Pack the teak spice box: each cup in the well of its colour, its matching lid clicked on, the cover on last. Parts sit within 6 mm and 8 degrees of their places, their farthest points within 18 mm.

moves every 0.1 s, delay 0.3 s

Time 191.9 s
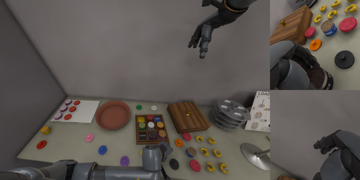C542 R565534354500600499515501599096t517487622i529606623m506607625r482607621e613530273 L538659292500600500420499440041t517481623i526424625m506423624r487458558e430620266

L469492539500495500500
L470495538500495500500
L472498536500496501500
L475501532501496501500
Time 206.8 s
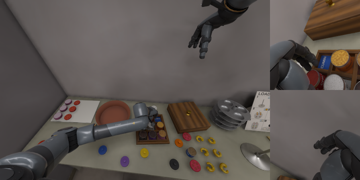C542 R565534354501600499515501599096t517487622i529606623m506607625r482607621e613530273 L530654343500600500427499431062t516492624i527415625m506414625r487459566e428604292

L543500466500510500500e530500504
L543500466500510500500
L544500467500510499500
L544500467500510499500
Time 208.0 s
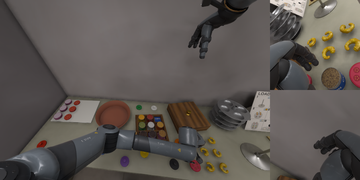C542 R565534354501600499515501599096t517487622i529606623m506607625r482607621e613530273 L585658301499600500405499470062t516492624i527414625m506414625r487459566e471601293

L499500500
hold
L500501500t500497500i500503500m500503500
L500509500t501496500i500502500m500502500e502497502
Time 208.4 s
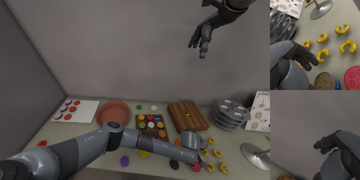C542 R565534354501600499515501599096t517487622i529606623m506607625r482607621e613530273 L587661300500600500404500471062t516492624i527414625m506414625r487459566e475598294

L499516499500500501500t501488499i500505500m500506499r500500498e504495503
L499517500t500498500i500501500m500502500r500501500e505496502
L499515500t500491499i500506499m500506499r500500498e504497500
L500510500t499500500i500502500m500502500r500500501e503496501
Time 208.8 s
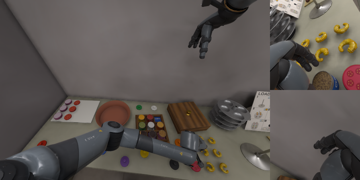C542 R565534354501600499515501599096t517487622i529606623m506607625r482607621e613530273 L587664299500600500404500471057t517489624i527416625m506416625r487459566e475597294

L500505499t500497500i500505500m500505500e502496502
Lt500503500i500505500m500504500
Lm500505500
L500500500t501494500i500502500m500501500
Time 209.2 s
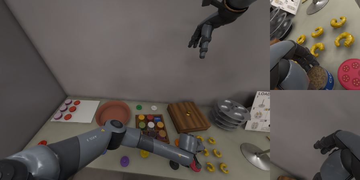C542 R565534354501600499515501599096t517487622i529606623m506607625r482607621e613530273 L587669299499600500404500471046t517483623i527421624m506421624r487460566e477595295

Lt501481498i500504500m500504499r500500498
L500498500t502472494i499509499m500508498r500500497
L499491501t502474494i499511498m500510497e499491508
L498482503t502474493i499515497m500514496r500500497e498483516
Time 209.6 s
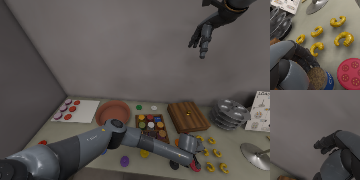C542 R565534354501600499515501599096t517487622i529606623m506607625r482607621e613530273 L587669299499600500404499471043t517484623i526424625m506424624r487460566e478595295

L494476508500498500500r500500497e492486516
L490473514500497500500e486492514
L484474522500496500500r500500497
L479478529500495500500
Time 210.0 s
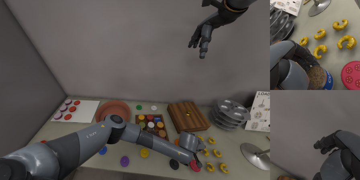C542 R565534354500600499515501599096t517487622i529606623m506607625r482607621e613530273 L586664301499600501404500471040t516480623i526423625m506424624r487459563e477591299

L474483535500493500500
L471488540500492500500t504474493r500499498
L470493543499492500500
L470496543499492500500
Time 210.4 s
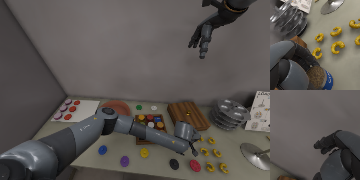C542 R565534354500600499515500599096t517487622i529606623m506607625r482607621e613530273 L579654311500600501407500464040t516480623i526423625m506424624r487459559e469588305

L470498542500492500500r500499499e477492509
L469499542500492501500
L469499542500492501500
L470500542500492500500
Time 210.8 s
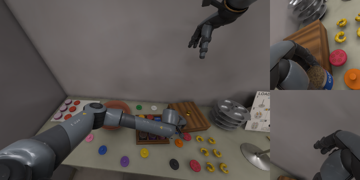C542 R565534354500600499515501599096t517487622i529606623m506607625r482607621e613530272 L566651329500600500412500453040t517480623i526423625m506424624r487458558e457586310

L472501540500493500500
L474502535500493500500
L481504526501495500500
L488507517501497500500
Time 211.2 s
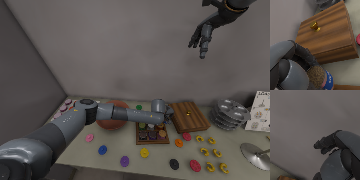C542 R565534354500600499515501599096t517487622i529606623m506607625r482607621e613530273 L553651348500600500418500442040t517480623i526423625m506424624r487458557e448583312

L494505508
L498502502500499500500
hold
hold
